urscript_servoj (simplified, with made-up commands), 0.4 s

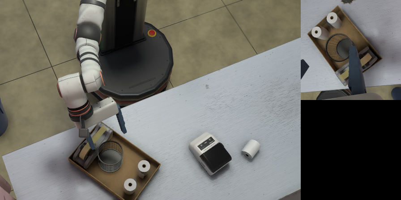R joints 57 31 65 31 -91 164, 604 -423 175, 57 4 -82, 8 -100 0, 96. Torso joints 658. Camera 968 -531 1325, -34 26 -91, 43 90 10
servoj([1.0021, 0.5472, 1.1374, 0.5435, -1.5930, 2.8566])
rq_move(1)
set_torso([0.658])

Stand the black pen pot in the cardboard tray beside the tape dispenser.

halt
